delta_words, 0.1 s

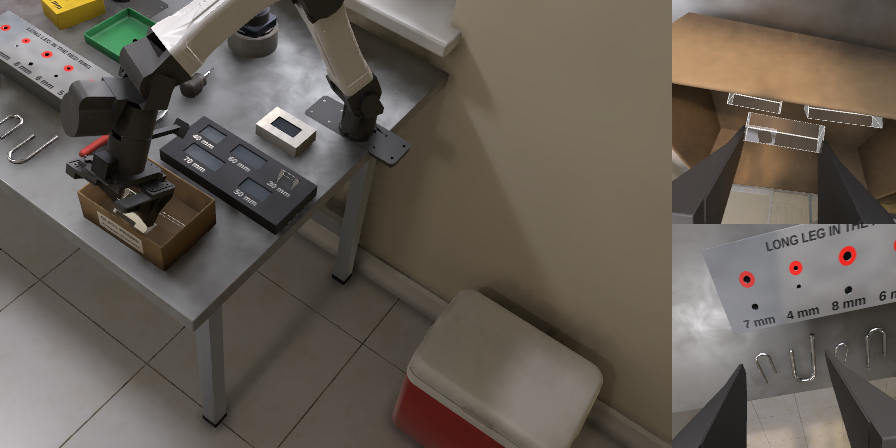R -543 784 1026, 0 100 -1, 81 -1 -59, 75. L -219 868 698, -24 91 -34, 81 -1 -59, 69. Camera 1685, 8 78 62, 99 -11 0

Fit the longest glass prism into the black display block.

L left 1 up 25 near 1 tipaway 0 close 2
